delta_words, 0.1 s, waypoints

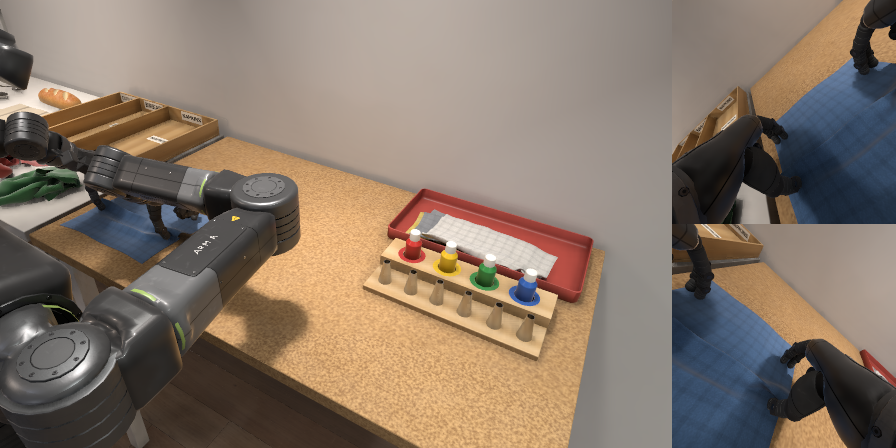R -318 560 808, 5 100 8, 48 -10 87, 58, tips 16 15 125, 24 88 125, 6 88 125, -10 40 66, -21 39 60. L -488 560 912, 6 100 7, -60 10 -80, 61, tips 16 -12 125, 24 -88 125, 6 -89 125, -10 -40 66, -22 -39 60. Base. Camera 1380, 2 56 83, 100 -3 0

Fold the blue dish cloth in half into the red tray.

R up 6 tipaway 1 close 7t499504499i500494500m500495500r500500499l500500500 L right 1 up 6 tipaway 0 close 4t500500499i500506500m500505500l500500500 B500501500
